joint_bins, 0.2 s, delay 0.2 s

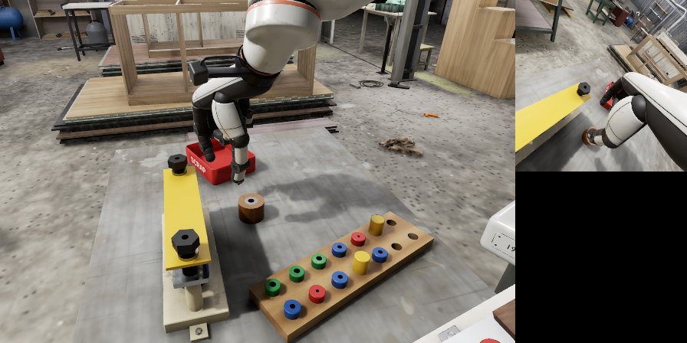R joints 31 22 93 -57 59 64, 568 -416 979, -1 0 -100, 5 -100 0, 47, tips 21 20 176, 21 113 178, 9 62 105, -14 57 93, -30 56 84. Torso joints 477. Base. Camera 815 68 1284, -48 -71 -52, -83 56 -1

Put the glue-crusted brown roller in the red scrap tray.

134 122 145 134 101 119 87 128 128 128 128 128 128 128 128 128 128 128 128 128 128 128 128 128 128 128
